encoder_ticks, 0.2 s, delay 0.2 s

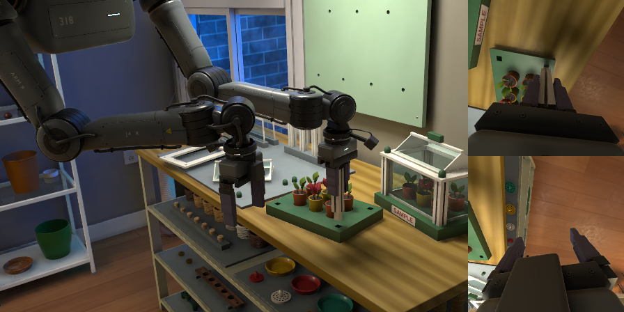R joints 16 -10 -30 79 -2 -98 34, 463 22 176, 0 0 -100, 0 -100 0, 94. L joints 26 -1 1 63 52 -88 115, 546 304 136, 0 0 -100, -22 -97 0, 27. Torso joints 654. Base. Camera 1068 -785 643, -58 75 -32, 80 59 -7
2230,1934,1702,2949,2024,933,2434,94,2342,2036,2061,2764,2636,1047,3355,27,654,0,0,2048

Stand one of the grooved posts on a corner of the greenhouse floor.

2230,1934,1702,2949,2024,933,2434,94,2343,2029,2076,2751,2609,1064,3337,1,654,0,0,2048
